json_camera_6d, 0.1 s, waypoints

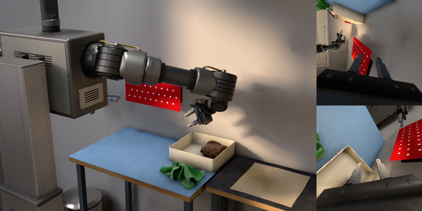R 141 66 1799, -57 42 71, -24 -91 34, 40. L -223 -38 2098, 99 9 -13, 15 -32 93, 40. Base. Camera 1640, -1 -95 -32
{"right": {"position": [0.141, 0.066, 1.799], "rotation": [-0.788, -0.022, -0.615, -0.240, -0.909, 0.340], "gripper": 0.040}, "left": {"position": [-0.223, -0.038, 2.098], "rotation": [-0.042, 0.943, 0.331, 0.154, -0.321, 0.935], "gripper": 0.040}, "base": [0.000, 0.000, 0.000]}

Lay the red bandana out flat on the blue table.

{"right": {"position": [0.137, 0.058, 1.808], "rotation": [-0.659, 0.187, -0.729, -0.414, -0.899, 0.143], "gripper": 0.040}, "left": {"position": [-0.224, -0.038, 2.098], "rotation": [-0.048, 0.946, 0.321, 0.147, -0.311, 0.939], "gripper": 0.040}, "base": [0.000, 0.000, 0.000]}
